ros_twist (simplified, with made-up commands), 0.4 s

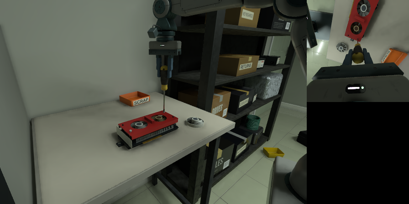R 579 46 216, -1 0 -100, 98 22 -1, 31. Base. Camera 229 559 332, 58 -74 -35, -78 -62 0

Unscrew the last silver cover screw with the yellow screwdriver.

twist: {linear: {x: -0.003, y: -0.004, z: 0.014}, angular: {x: 0.01, y: -0.01, z: -0.04}}
gripper: {position: 0.000}
cmd_vel: {linear: {x: 0.000, y: 0.000}, angular: {z: 0.000}}
